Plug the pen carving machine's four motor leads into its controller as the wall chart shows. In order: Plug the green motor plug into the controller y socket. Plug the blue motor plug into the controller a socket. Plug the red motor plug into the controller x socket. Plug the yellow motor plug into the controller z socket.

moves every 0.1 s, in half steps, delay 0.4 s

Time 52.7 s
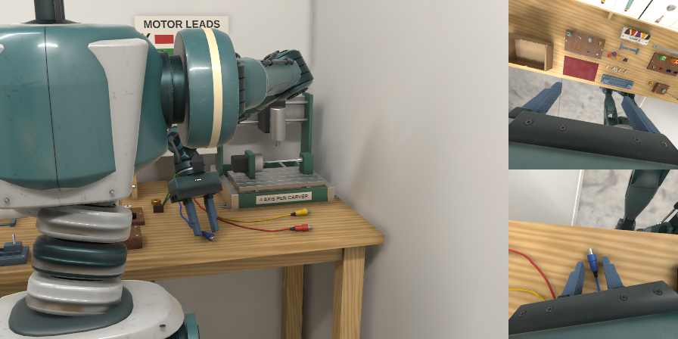C516 R474623543528587459417500444033e516534539 L309526519500600499597501526110e312484446

hold
hold
hold
hold
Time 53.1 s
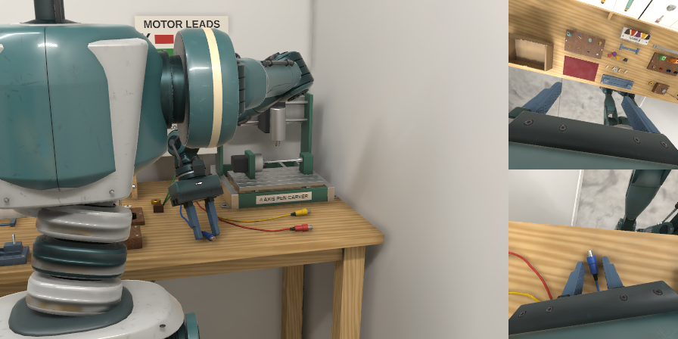C516 R475624542528587459417500444033e516534539 L309526519500600499597500526110e312484446

hold
R500500500500500500467
hold
hold
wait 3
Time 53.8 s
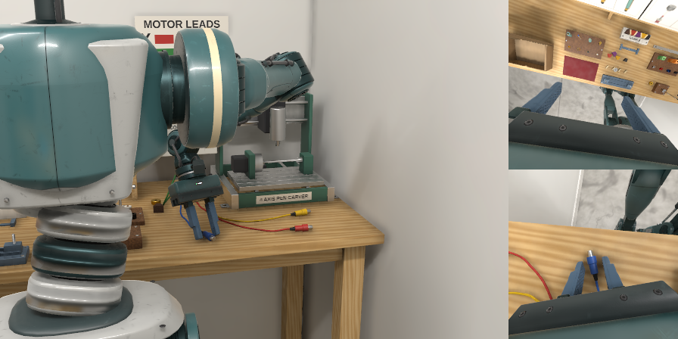C516 R475624542528587459417500444032e517534539 L309526519500600499596500526110e312484446

hold
R504482502
R508456504
R514438507500490500500
R516432510500476500500
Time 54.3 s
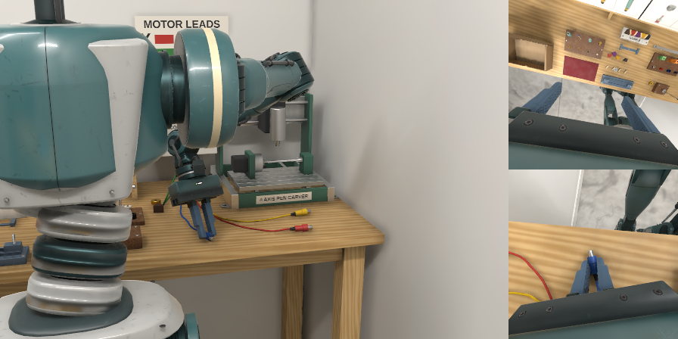C516 R475624542528587459417500444015e517534539 L309526519500600499597501526110e312484446

R519434513500466500500
R520440515500462500500
R520444518500460500500
R519446520500460500500
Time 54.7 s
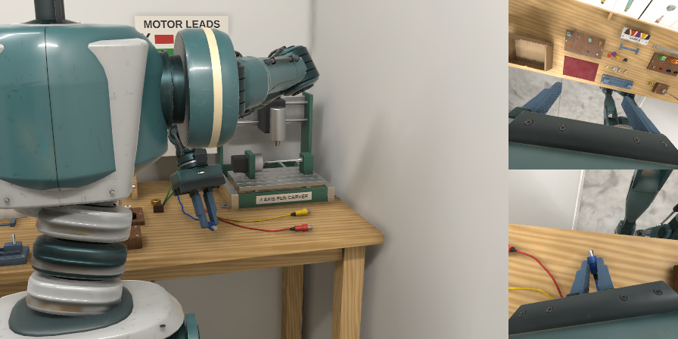C516 R476616543529587460419500442015e520530538 L309526519500600499597501526110e312484446

R518450522500460500500
R516454523500462500500e506472492
R516456526502462499500e502470493
R516460526502460499500
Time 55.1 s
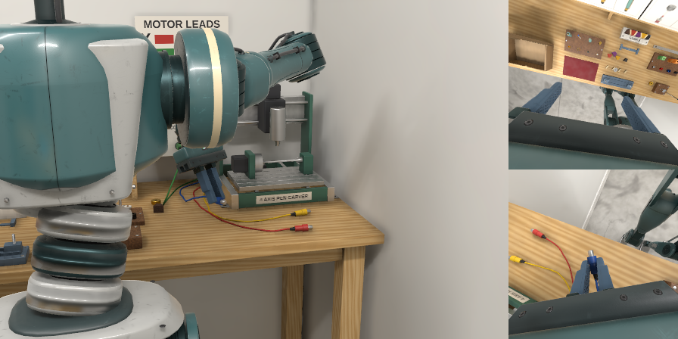C516 R480603546538587469437500422015e522524536 L309526519500600499597501526110e312484446

R514464527500460500500
R513466531500460500500
R510470531500462500500
R507472533500462500500
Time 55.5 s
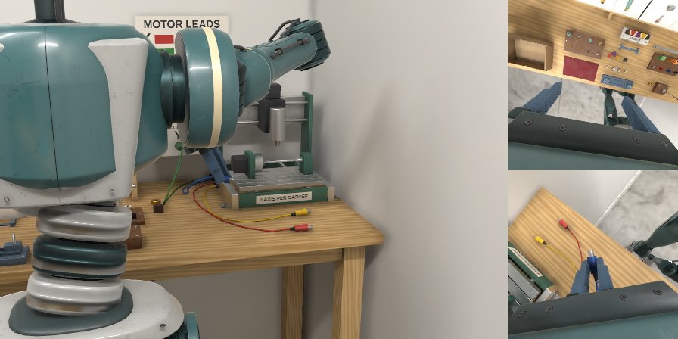C516 R484593551545588482462500407015e524518534 L309526519500600499597501526110e312484446

R505474535500460500500
R504478533500460500500
R502482534500460500500
R501486536500460500500
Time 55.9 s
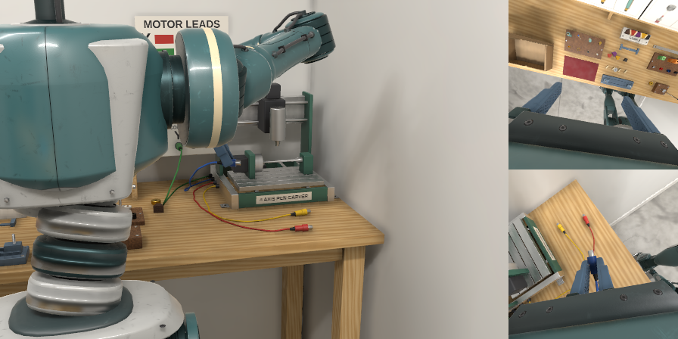C516 R487585558548588496491500400015e526514532 L309526519500600499597500526110e312484446

R498488535500460500500
R495490535501462502500
R494494536501462502500e505492493
R494496536500460500500
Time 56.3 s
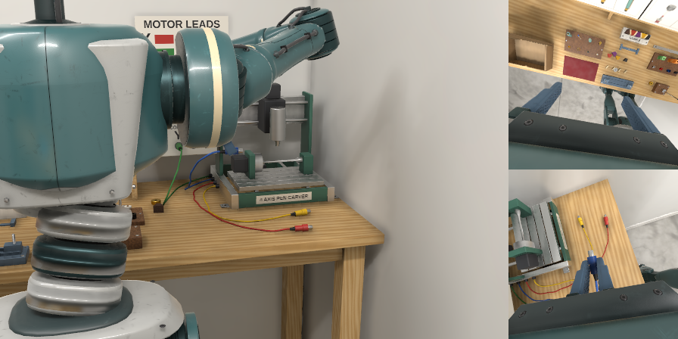C516 R488581565547588510521500402015e528513530 L309526519500600499597500526110e312484446

R492498538500460500500
R491502536500460500500
R491504536500460500500
R488506536500460500500
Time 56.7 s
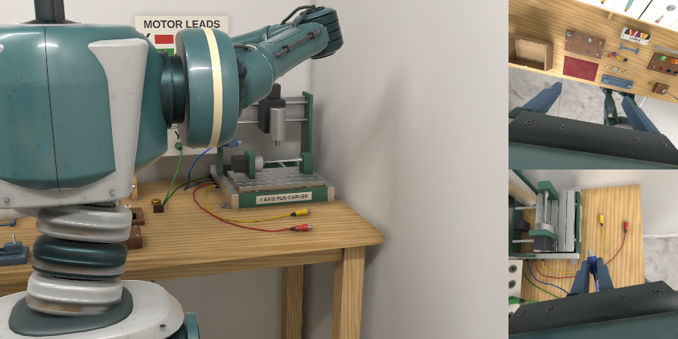C516 R487579573541588523548500412015e530512529 L309526519500600499597501526110e312484446

R487508534500462500500
R487510534500462500500
R487510534500460503500
R487512534500460503500
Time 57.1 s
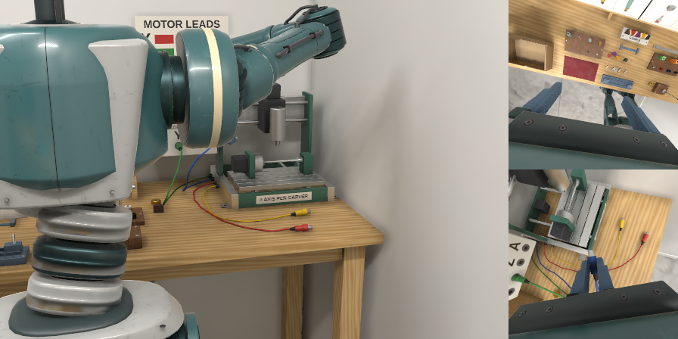C516 R485579581533588534572499431015e531512528 L309526519500600499597500526110e312484446

R485512533500460500500
R484514531500460500500
R484514531500460500500e498502501
R486516530500460500500
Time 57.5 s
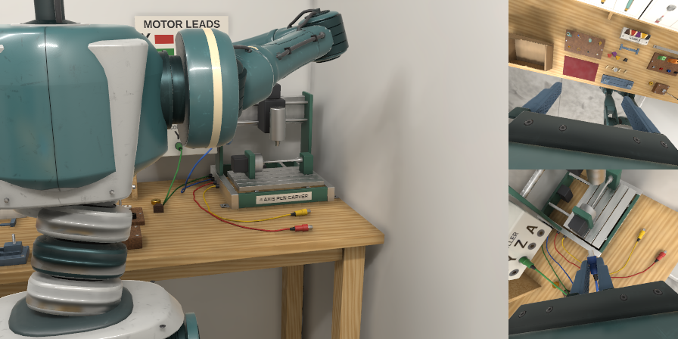C516 R482581588521589541589500454015e532514527 L309526519500600499596500526110e312484446

R486514530500460500500
R486516527500462500500
R486514527500462500500
R487516526500460500500
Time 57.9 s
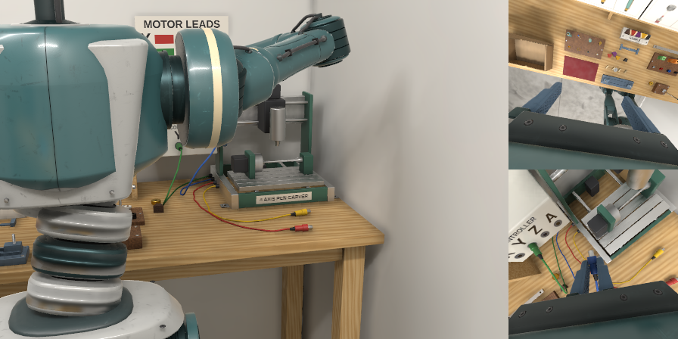C516 R479584595508589545598500482015e533516527 L309526519500600499596500526110e312484446

R486518537500470500500
R483524552500484500500
R483518555
R486510545
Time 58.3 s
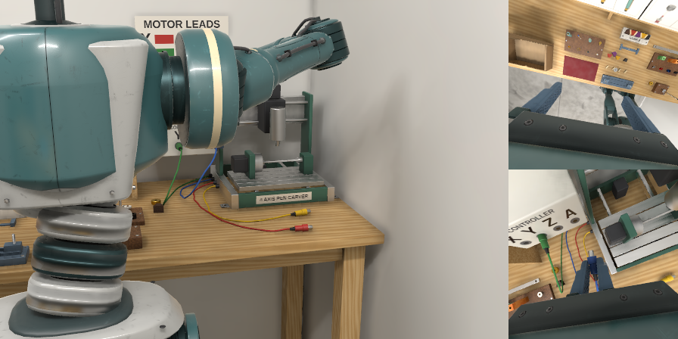C516 R476587601495589545599500511015e532518528 L309526519500600499597500526110e312484446

R492500528
hold
hold
R500500500
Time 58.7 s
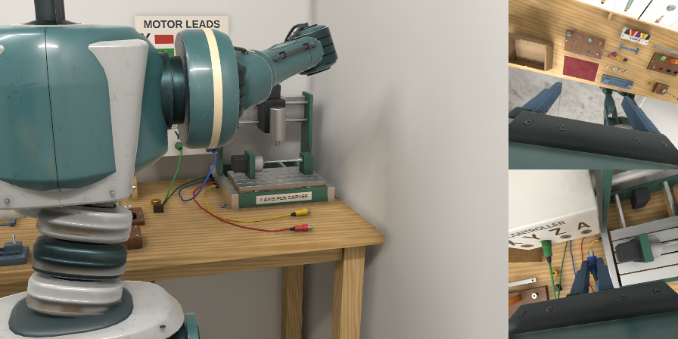C516 R472592611489589544597500526015e526521533 L309526519500600499596501526110e312484446

R500500503
R499500508
R498500510
R498500510
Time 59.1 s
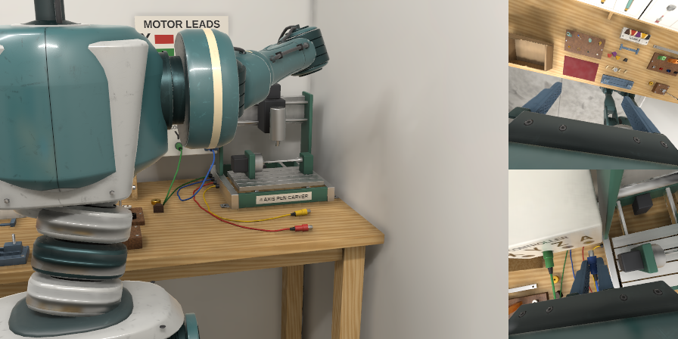C516 R471592614489589544597500526015e524521535 L309526519500600499597501526110e312484446

R499500511
R499500511
R496500511
R496500511
